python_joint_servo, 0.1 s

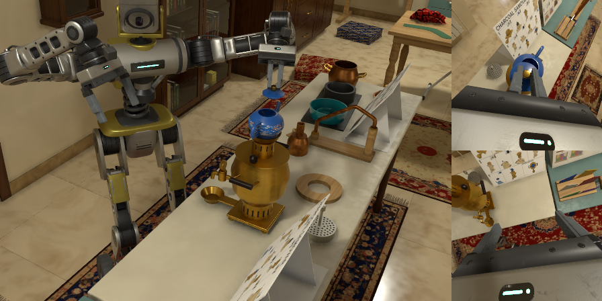R joints 115 46 -79 84 -78 91 10, 521 -202 477, 41 28 -87, 56 -83 0, 110. L joints 119 70 -85 105 -78 73 8, 487 271 461, 61 -36 -71, -52 -86 -1, 16. Torso joints 406. Base. Camera 1635 -455 1056, -76 38 -52, 42 91 5
right.servo_j([2.015, 0.796, -1.377, 1.471, -1.366, 1.589, 0.168])
right.gripper.move(0.110)
left.servo_j([2.073, 1.220, -1.488, 1.834, -1.359, 1.274, 0.144])
left.gripper.move(0.016)
torso.move(0.406)
base.move(0.000, 0.000, 0.000)

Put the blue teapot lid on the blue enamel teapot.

left.servo_j([2.069, 1.215, -1.475, 1.843, -1.327, 1.277, 0.130])
left.gripper.move(0.000)
